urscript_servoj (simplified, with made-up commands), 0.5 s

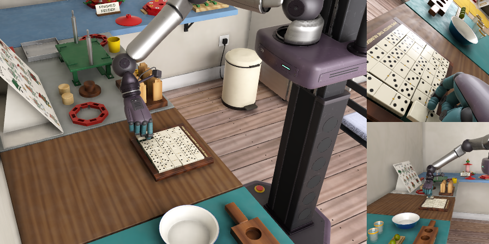R joints 58 94 58 72 -40 57 -102, 519 -117 32, 0 0 -100, 0 100 0, 11, tips 18 29 107, 18 64 108, 7 45 63, -10 43 56, -22 42 51. Torso joints 817. Base. Camera 910 896 869, -38 -72 -58, -89 45 3
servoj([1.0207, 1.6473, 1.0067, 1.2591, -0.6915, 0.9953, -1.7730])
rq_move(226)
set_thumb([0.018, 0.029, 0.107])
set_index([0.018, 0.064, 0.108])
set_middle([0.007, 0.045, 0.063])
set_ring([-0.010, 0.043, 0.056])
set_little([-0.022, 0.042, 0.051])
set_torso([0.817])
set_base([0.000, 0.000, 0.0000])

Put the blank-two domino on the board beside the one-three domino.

servoj([1.0094, 1.6644, 0.9970, 1.2425, -0.6930, 1.0003, -1.7841])
rq_move(255)
set_thumb([0.018, 0.034, 0.104])
set_index([0.019, 0.057, 0.105])
set_ring([-0.010, 0.043, 0.055])
set_little([-0.022, 0.042, 0.050])
